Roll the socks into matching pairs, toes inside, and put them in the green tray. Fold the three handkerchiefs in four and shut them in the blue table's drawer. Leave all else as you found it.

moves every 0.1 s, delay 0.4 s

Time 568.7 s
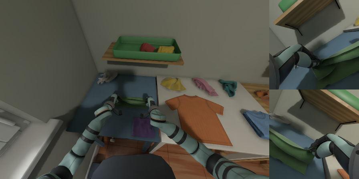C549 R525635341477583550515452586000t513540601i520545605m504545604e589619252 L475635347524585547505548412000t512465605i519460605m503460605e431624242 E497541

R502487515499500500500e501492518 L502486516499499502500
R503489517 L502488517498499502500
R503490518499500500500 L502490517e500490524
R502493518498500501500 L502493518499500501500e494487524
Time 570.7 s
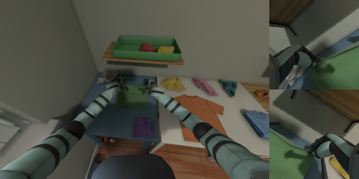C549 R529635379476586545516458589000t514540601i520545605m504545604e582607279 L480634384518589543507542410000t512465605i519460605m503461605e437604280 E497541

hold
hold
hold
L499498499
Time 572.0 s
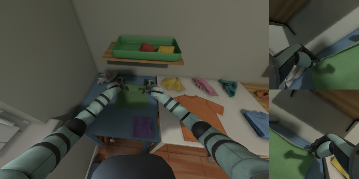C549 R529636380476586545516458589000t514540601i520545605m504545604e582607279 L480635385518588543507543410000t512465605i519460605m503461605e437604280 E497541

R498500484502500500500 L498500482502501500500
R497499485 L498499484
R497499485501500499500 L498499485502500500500
R498499484501500499500 L498499485
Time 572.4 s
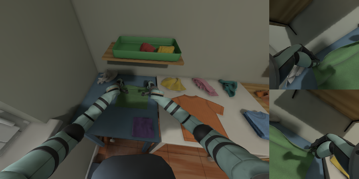C549 R529636375477585547516455588000t513540601i520545605m504545604e583609276 L479636380518588545507544411000t512465605i519460605m503461605e435608275 E497541

R498498484502500499500 L498498484501500500500
R497499484 L497498484501500500500
R497499484501501499500 L498499484501500500500
R498498484e502504492 L498500485501500500500
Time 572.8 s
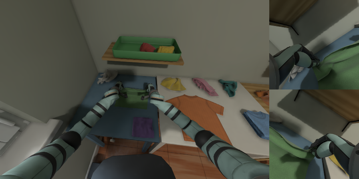C549 R528637369477584549515454587000t513540601i520545605m504545604e584612271 L478636373518586547506547412000t512465605i519460605m503461605e432612269 E497541

R498499485 L498500485
R498500485501500499500 L498500485501500500500e494504489
R497501485 L498500484
R497501485 L497500484
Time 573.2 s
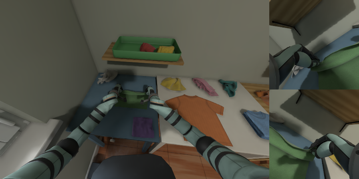C549 R527637361479583551516452586000t513540601i520545605m504545604e585616264 L477636366518586549506548413000t512465605i519460605m503461605e430616261 E497541

R498502484 L497501485
R497501484501500499500 L498502485501500500500
R497502485 L498503485
R498503485500501499500 L498503485
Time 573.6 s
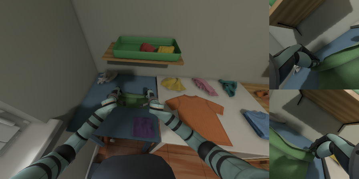C549 R526637355480583552515451586000t513540601i520545605m504545604e585618260 L476637359518585549506549413000t512465605i519460605m503461605e427619255 E497541

R498505484 L498505484501500500500
R498506483501500499500e501503488 L498506483
R498506484e501503489 L499506483501500500500
R498506487501501499500e500503491 L499506487
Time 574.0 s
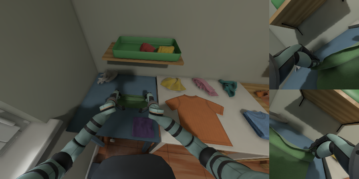C549 R525639348481583552515450585000t513540601i520545605m504545604e584620254 L475639353518585550506550414000t512465605i519460605m503461605e426621249 E497541

R499504491 L499504491
R499502495 L499501495
hold
R500498499
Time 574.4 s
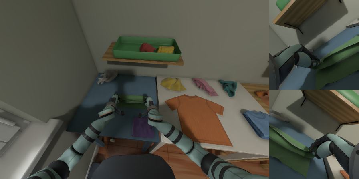C549 R524642342482583553515449585000t513540601i520545605m504545604e584622249 L474642346518584551506551414000t512465605i519460605m503461605e426623242 E497541

hold
hold
hold
hold
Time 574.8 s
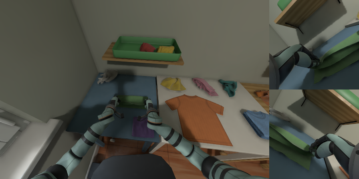C549 R524643340483583553515449584000t513540601i520545605m504545604e584622248 L474642345518584551506551414000t512465605i519460605m503461605e426623241 E497541

Le511503494
Le520506489
Le519505491
L500499499
hold
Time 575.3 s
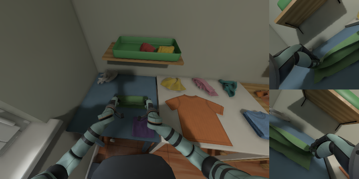C549 R524643340483583553515449584000t513540601i520545605m504545604e585622248 L474643345518584551506551414000t512465605i519460605m503461605e427624240 E497541

hold
hold
hold
hold
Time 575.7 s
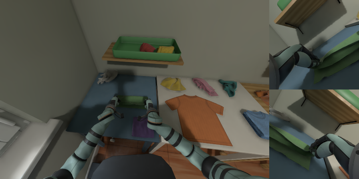C549 R524643340483583553515449584000t513540601i520545605m504545604e584622248 L474643345518584551506551414000t512465605i519460605m503461605e432625238 E497541

hold
R500495503 L501494504500499501500
R501490507 L502490509500498501500e501498513
R502485512499500500500 L502485514499497501500e498495521
R502482516 L502482518499497502500e498493527
R502481518499500500500 L502481519499498502500e497491528
R502481517499500500500 L502481517499498501500e499492525
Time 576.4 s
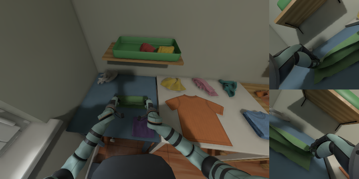C549 R524642341483583553515449584000t513540601i520545605m504545604e584621250 L474641346517584551507551414000t512465605i519460605m503461605e433625240 E497541

R502480515499500501500 L502480516499499500500
R502480515 L502480515499500500500
R502481516499500500500 L502481515498500500500e500490523
R502484516498500500500 L502483516e498488524
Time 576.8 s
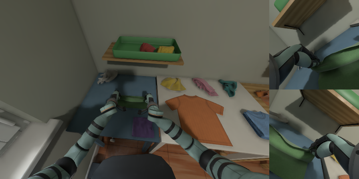C549 R525635349483584552515450585000t513540601i520545605m504545604e584619257 L475634354513585551509550414000t512465605i519460605m503461605e432621251 E497541

R503489517 L502489517499500500500e497487522
R503494518499500500500 L502494518499500499500e500488520
R502498518 L502497518499500499500e503489519
R502500519499500500500 L502500519499500500500
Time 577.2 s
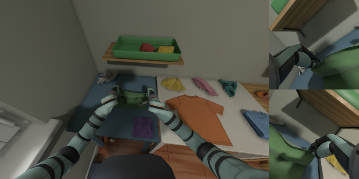C549 R525627356482585550516452586000t513540601i520545605m504545604e583616264 L476627361513587548509548413000t512465605i519460605m503461605e432617261 E497541

R503501518 L502501518
R502502516 L502502516
R502506514 L502506514500500500500
R502510513 L502510513
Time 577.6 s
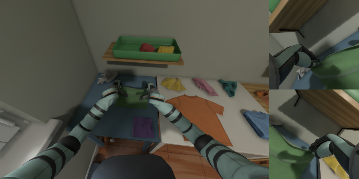C549 R526626363482585549516453587000t513540601i520545605m504545604e582614269 L477625369513587547510546412000t512465605i519460605m503461605e432613267 E497541

R501513511 L502513511
R501514508 L501514508
R500511503e499498504 L500511503
R499508498 L499508497
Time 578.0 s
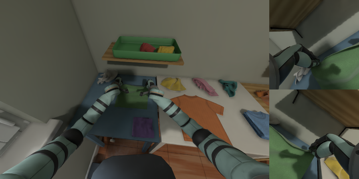C549 R528629372482586548516454588000t513540601i520545605m504545604e581611274 L478628377513588546510545411000t512465605i519460605m503461605e436609274 E497541

R499505490 L498505490501500500500e493503495
R498503484501500500500 L498503484e490506491
R498502482502500500500 L498502482501500500500e493508488
R498500482 L498501482501500500500
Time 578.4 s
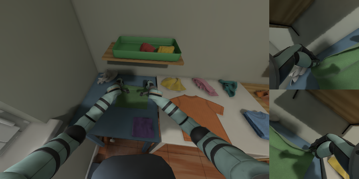C549 R528634375482586548516454588000t513540601i520545605m504545604e580610275 L479634380513588546510546411000t512465605i519460605m503461605e437608275 E497541

R498499483501500500500 L498500483501500500500
R498500484 L498500484501500500500
R498500484 L498499484
R497499484501500500500 L498499484501500500500
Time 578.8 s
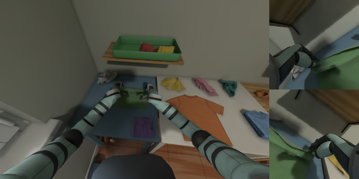C549 R527636368482585550516453587000t513540601i520545605m504545604e581614269 L478636374513587548510547412000t512465605i519460605m503461605e433612269 E497541

R498500484 L497500485
R498500485 L498500485
R498500486501500500500 L498500485501500500500
R498501486e503503492 L498501486
